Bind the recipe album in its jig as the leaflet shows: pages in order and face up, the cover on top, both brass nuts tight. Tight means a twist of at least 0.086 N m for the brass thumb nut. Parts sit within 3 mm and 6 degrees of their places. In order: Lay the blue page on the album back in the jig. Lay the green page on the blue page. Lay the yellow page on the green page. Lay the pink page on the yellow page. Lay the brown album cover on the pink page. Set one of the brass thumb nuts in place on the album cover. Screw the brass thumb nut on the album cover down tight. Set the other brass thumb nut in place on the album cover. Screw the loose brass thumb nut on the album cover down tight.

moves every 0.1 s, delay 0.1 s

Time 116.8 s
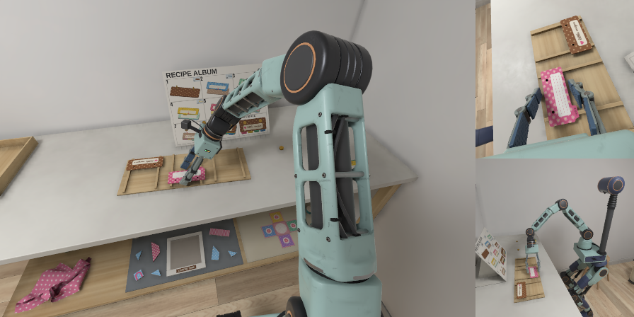C542 R456637382444582490484501599065e531529325

hold
hold
hold
R500500500500500500494
R500498500
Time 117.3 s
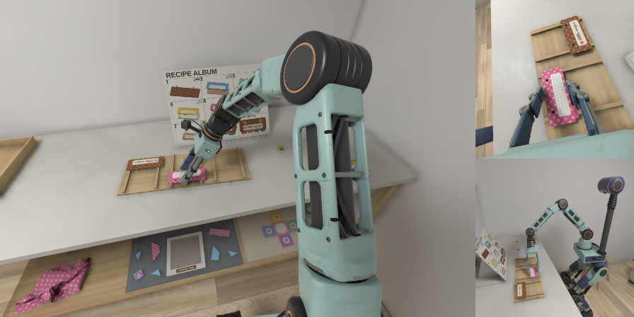C542 R456637382444582490484501599055e531529325

R500494500
R500488500
R500483500
R500483500
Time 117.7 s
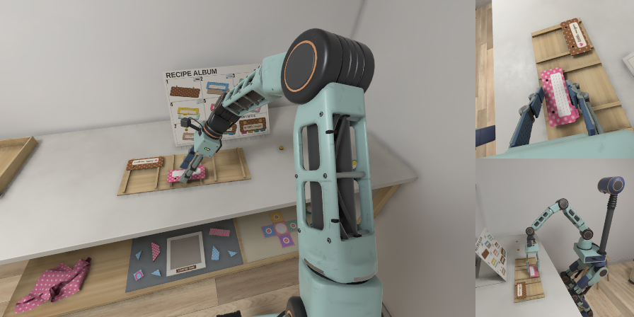C542 R456635382444582490484501599055e531528324

R500486500
R500493500
hold
R500500500
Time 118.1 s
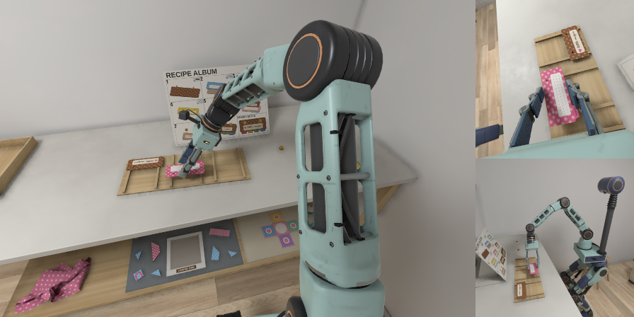C542 R456629382444582490484501599055e531526322

hold
R501499500
R506499501
R514498502500501500500
R528495504500505500500
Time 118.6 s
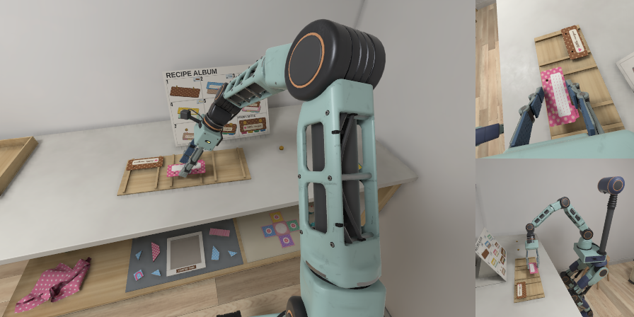C542 R458628382444582491484500599055e531526321

R540493506500511500500
R549492507500520499500
R553492507500528498500
R551492507499531497500
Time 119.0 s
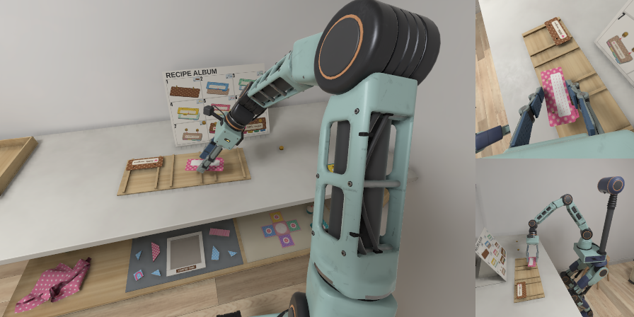C542 R476625385443582504507500600055e538520314

R550494507498533495500
R548495506498533494500
R547494505497533494500
R547495505496533495500
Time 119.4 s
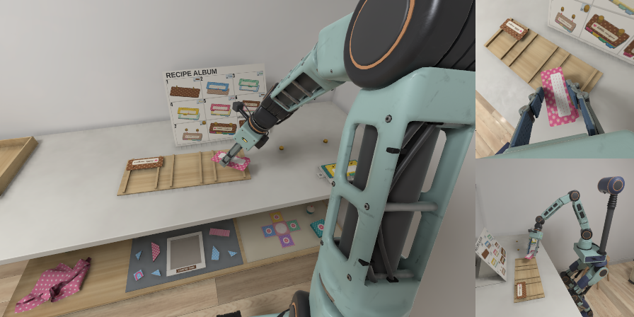C542 R497622388457586527554500584055e539511299

R546496506496533496500
R547496505496533496500
R547496504496533497500
R547497504498533498500
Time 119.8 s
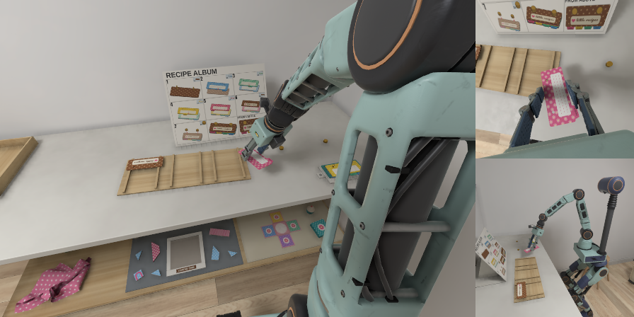C542 R518620390479590539588500548055e535507291

R547499503499534499500
R547499503500534500500
R547500503502534500500
R547501502503533499500
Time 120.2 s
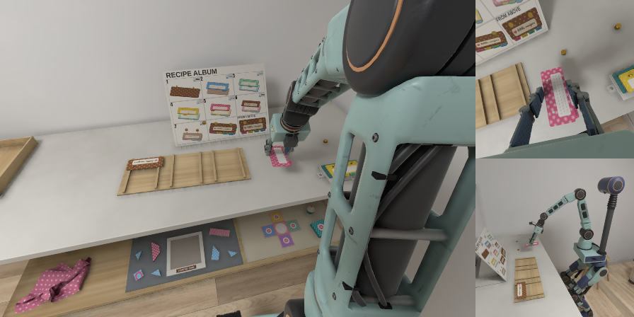C542 R539619391500590543600501498055e532507288

R547502501504533498500
R547505499505534498500
R547507498505534497500e473508518
R547508498504534496500
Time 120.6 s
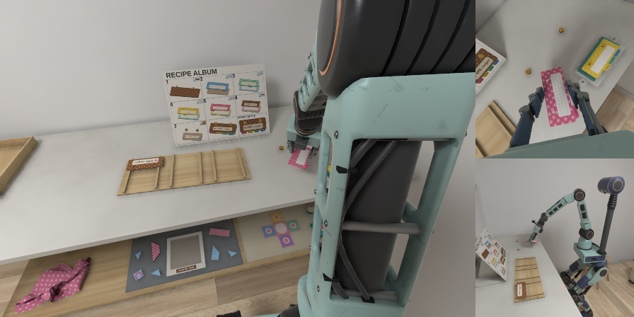C542 R560621391524587543587501450055e527508291

R548508498504534495500
R549508497503534495500
R550509496502533496500
R552511496500529497500
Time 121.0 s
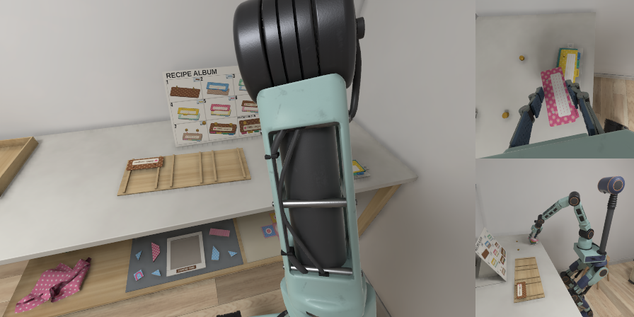C542 R581624390548583529552500414055e514515303

R552511496500524498500
R544510497501515499500
R534509497501507500500
R522506498500502500500
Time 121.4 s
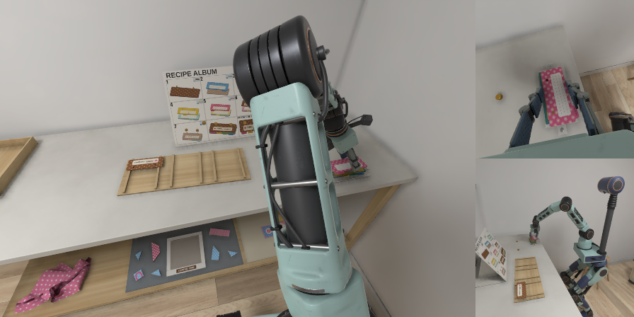C542 R601628388556582513523500403055e514526318

R513504499
R505502500
hold
hold
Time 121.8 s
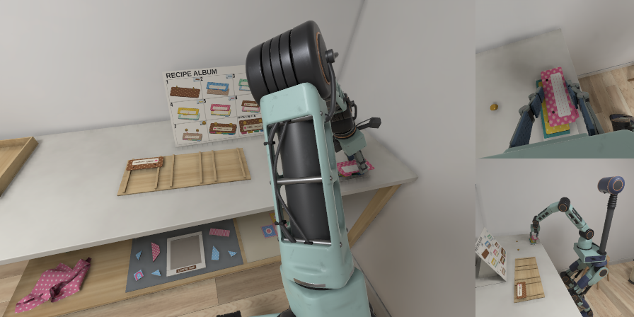C542 R606630388556582512523499403055e518527321

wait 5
R497500502
R493501504
R490501506
R490502506501501500500
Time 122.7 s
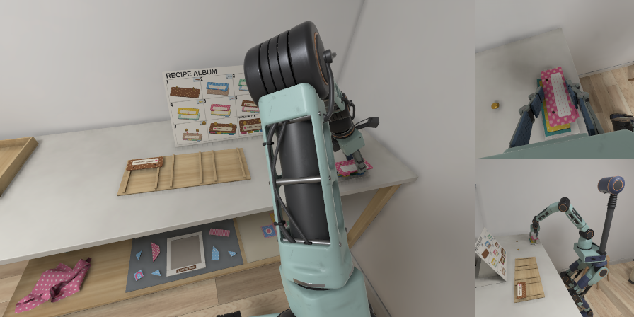C542 R605630389556582513523500403055e517527321

R492503505
R494504503
R497504502
R499504501
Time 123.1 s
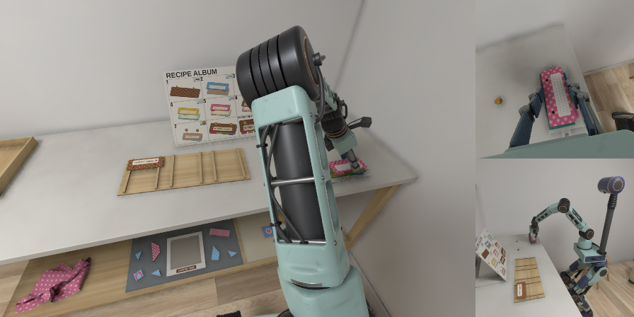C542 R601631391556582513522500402055e515529322

R500505500
R500505499
hold
hold
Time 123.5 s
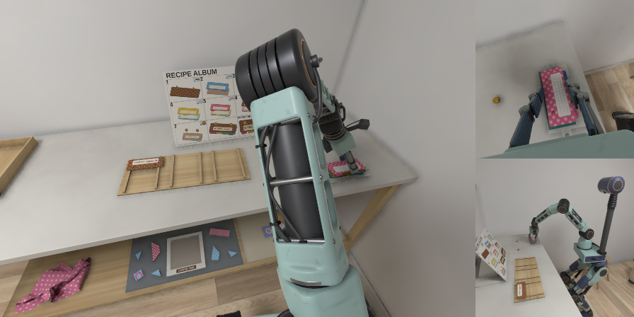C542 R601633391556582513522500402055e515530323

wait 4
R500501501
hold
R500502501
R500502500500499500500
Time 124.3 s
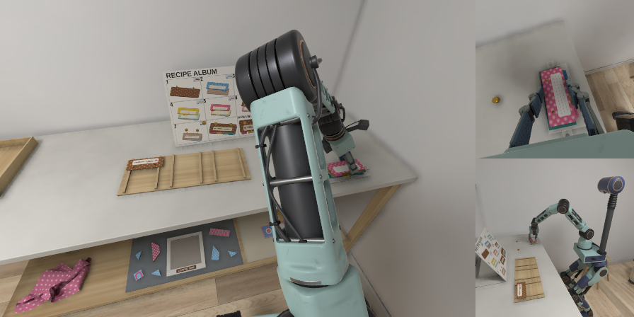C542 R601633391556582513522500402055e515530323

R500502500
R500502499
hold
R500501500
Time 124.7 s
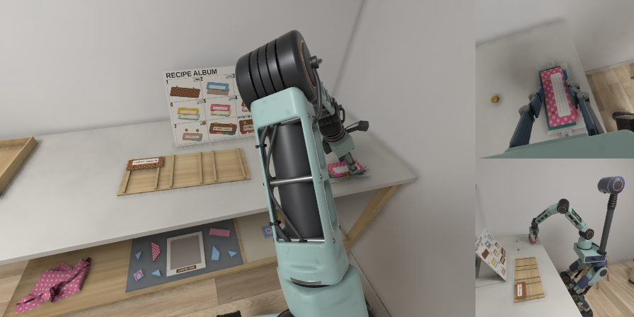C542 R601634391556582513523500403055e515530324

hold
hold
hold
R500501500500500500510
R500501500500500500509
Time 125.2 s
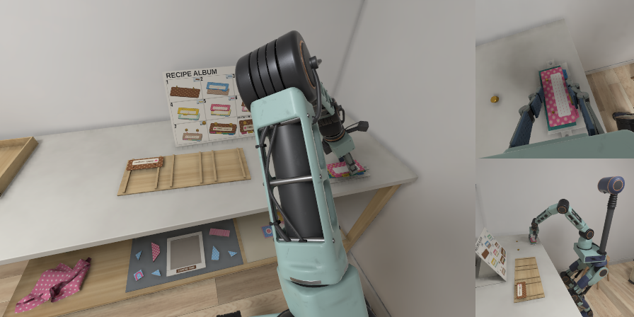C542 R601634391556582513523500403055e515530324

hold
hold
R500499500
R500494500
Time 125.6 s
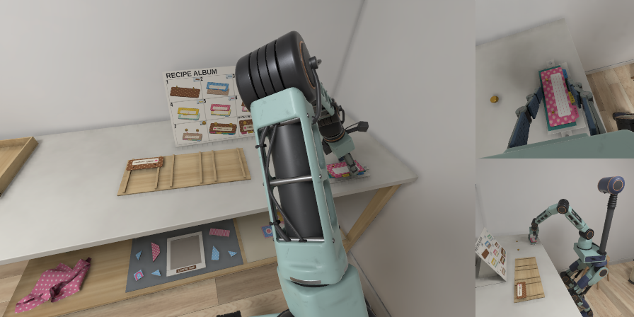C542 R601635391556582513523500403064e515530324

R499486500
R489477502500499500500
R476472504500497500500
R459475506500490500500
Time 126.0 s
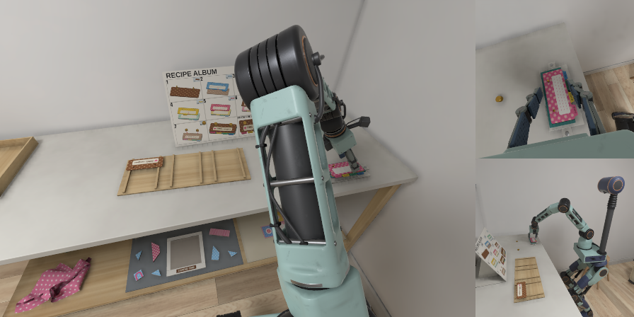C542 R600631391556582513523500403064e514528321

R446483507499483500500
R439489508499475500500
R439493508499470501500
R441493507499468502500
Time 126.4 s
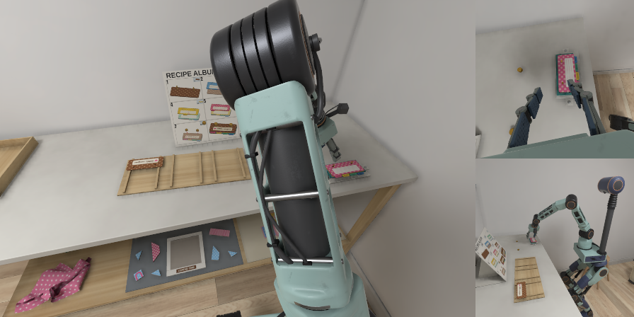C542 R577621394551582527547500411064e508519307

R443494507498467502503
R442494507498466502500
R443494507498467503500
R443494506497466502500
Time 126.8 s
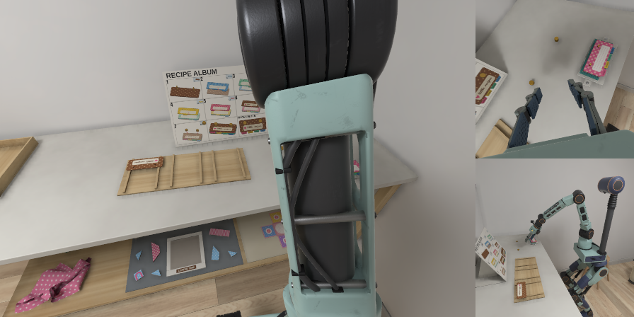C542 R552618397531584545583499445067e515510294

R443495505497466501500
R442496505498467501500
R442497505498467501500
R442497504499466501500
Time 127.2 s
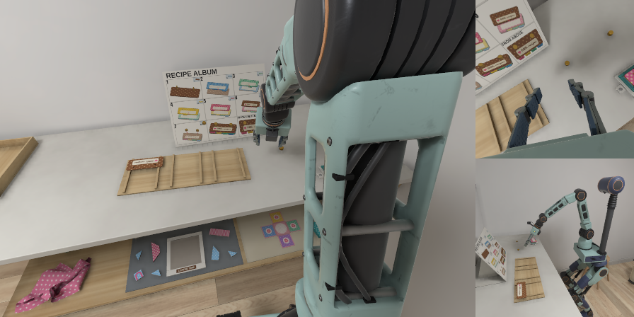C542 R530616400508586551599499486067e524508290

R442498504500466501500
R441500503500466502500
R441501503500466502500
R441501502501466502500
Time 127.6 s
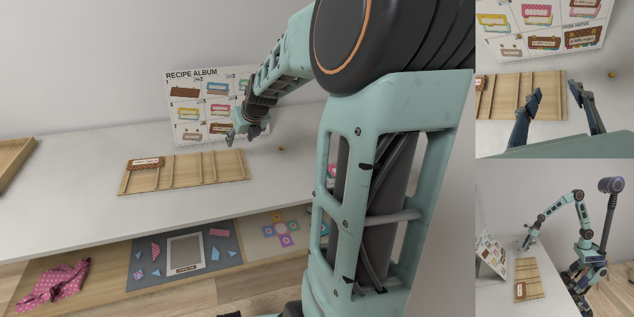C542 R504615401483586547593499536067e529509295

R440502501502467503500
R439505500502467504500
R440506499501466504500
R440507499501466504500
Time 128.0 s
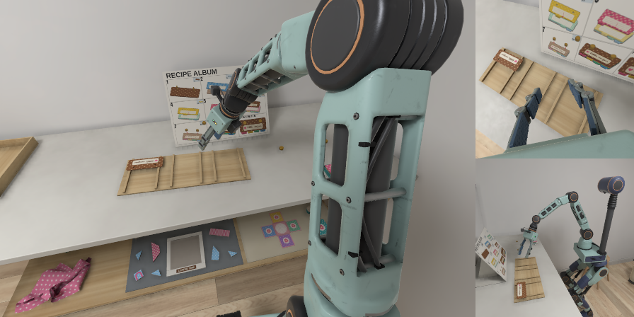C542 R475616401457585532559499581067e532515307

R440508498501467504500
R438509497501468503500
R439509497500471502500
R442511497500477501500
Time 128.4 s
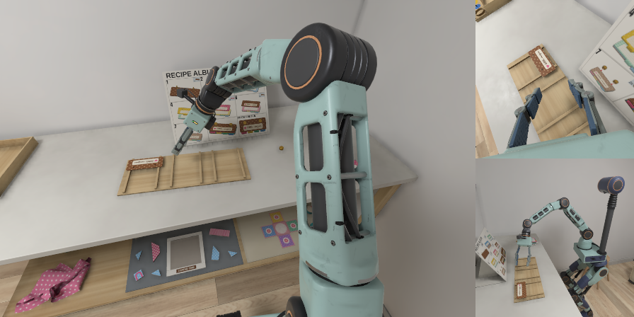C542 R448620400444583507512500599067e529529325

R447512498500484501500
R456511498501491501500
R466510499501496501500
R479508500
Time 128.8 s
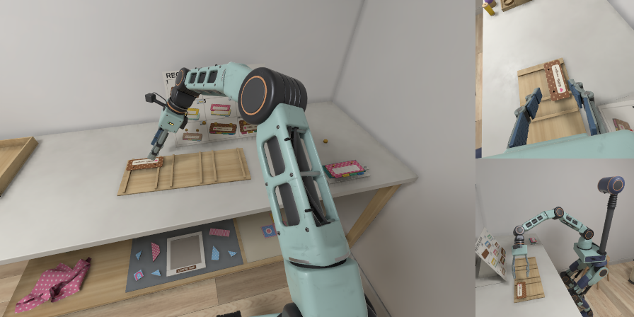C542 R425625399444582491485501599067e514546336

R487505501
R495502501
R498501500
hold
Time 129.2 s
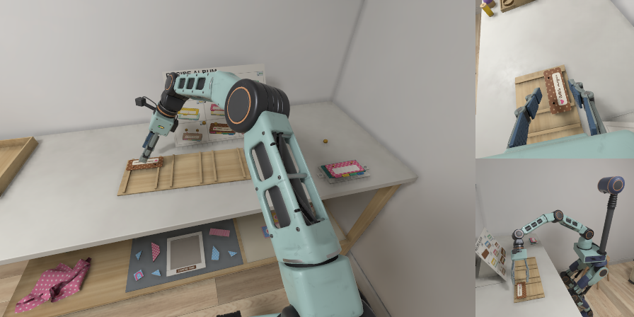C542 R418627399444582491484500599067e510550337

hold
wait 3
R497504499
R494509498
R493515498
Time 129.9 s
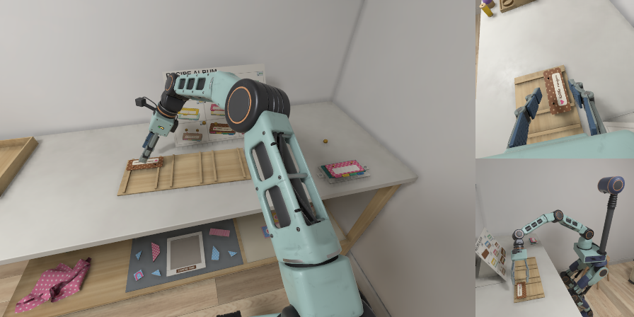C542 R418628399444582491484500599067e509550337

R494517499
R496515499
R498512499499500500500
R500508500
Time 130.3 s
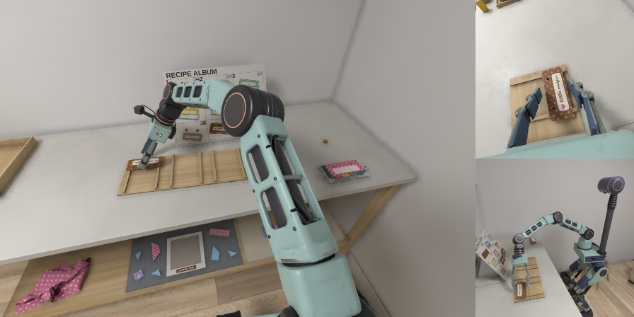C542 R415634398444582491484500599067e508553338

R500506500
hold
hold
R500500500500500500484
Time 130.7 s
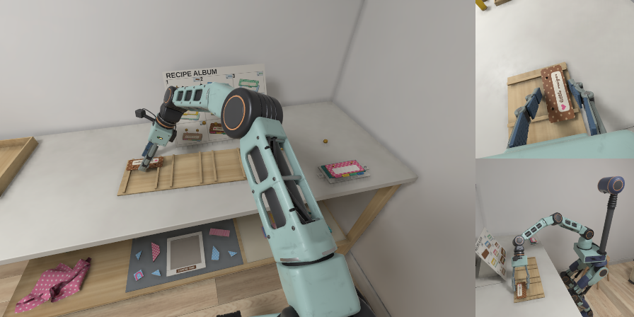C542 R415637398444582490484501599067e508555339

hold
hold
hold
hold
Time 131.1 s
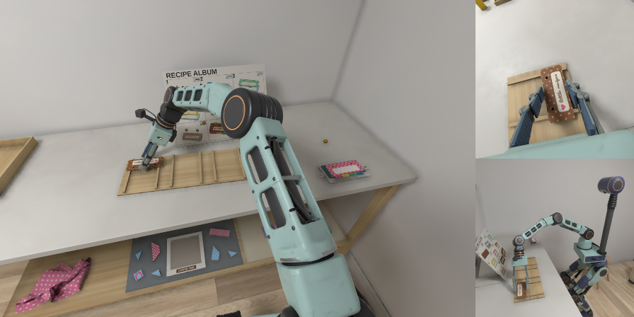C542 R415637398444582490484501599055e508555339

hold
R500499500500500500494
R500497500
R500494500
R500489500
